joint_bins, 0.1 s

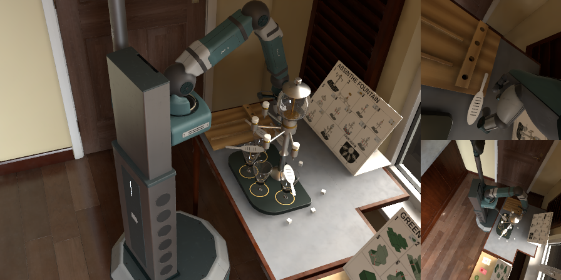R joints 4 54 106 8 -54, 534 -55 64, -20 -47 -86, 64 60 -48, 27, tips 16 18 107, 16 76 108, 6 44 75. Torso joints 706. Base. Camera -677 -1142 1415, 45 58 -67, 81 -59 4

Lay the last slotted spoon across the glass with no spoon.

127 131 120 145 99 71 128 128 128 128 128 128 128 128 128 128 128 128 128
